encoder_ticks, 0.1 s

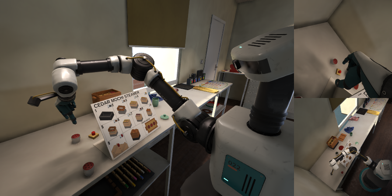R joints -4 128 77 -90 82 -118, 413 -585 1100, -23 -7 -97, 28 -96 0, 38, tips 16 11 124, 15 84 126, 6 44 74, -10 40 66, -21 39 60. Torso joints 248. Base. Camera 456 54 1399, -57 -75 -34, -80 60 1
2003,3509,2923,1028,2980,711,38,16,11,124,15,84,126,6,44,74,-10,40,66,-21,39,60,248,0,0,2048

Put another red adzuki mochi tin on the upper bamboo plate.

2024,3492,2987,998,2993,837,38,16,11,124,15,84,126,6,44,74,-10,40,66,-21,39,60,248,0,0,2048
